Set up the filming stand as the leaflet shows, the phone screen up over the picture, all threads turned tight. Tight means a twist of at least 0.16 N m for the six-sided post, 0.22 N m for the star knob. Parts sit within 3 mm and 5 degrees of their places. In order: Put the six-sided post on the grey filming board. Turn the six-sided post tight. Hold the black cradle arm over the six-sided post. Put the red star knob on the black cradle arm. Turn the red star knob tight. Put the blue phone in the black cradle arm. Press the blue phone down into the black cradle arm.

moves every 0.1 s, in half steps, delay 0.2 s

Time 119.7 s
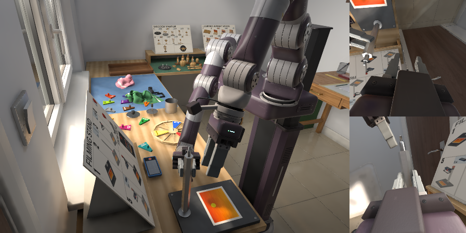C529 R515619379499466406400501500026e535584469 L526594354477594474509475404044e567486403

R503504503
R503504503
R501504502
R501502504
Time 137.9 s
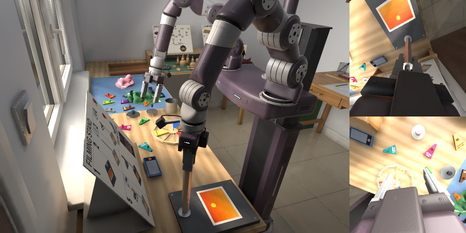C529 R471621514478594474423500564081e510503529 L516615381501600500453501412024e549499404

L502498501498622499500
L502498501498622499500
L502498501498622499500
L504498501498622499500
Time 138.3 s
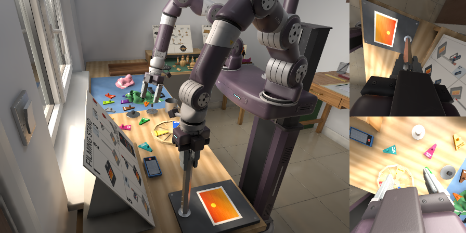C529 R471621514478594474423500564081e510503529 L516615381501600500405501468024e548500404

L504498501498622499500
L504498501498622499500
Re500502500 L504498499498620499500e495496496
L504498499498598499500
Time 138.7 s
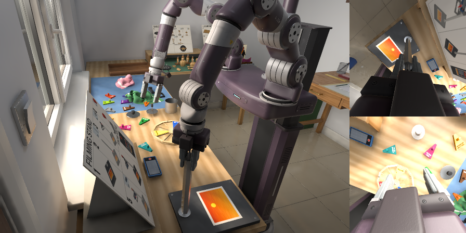C529 R471621514478594474423500564081e510503529 L516615381500600499422501563023e549499404

L504498499498568499500
L504498499498546499500
L504498499498540499500
L504498499498540499500
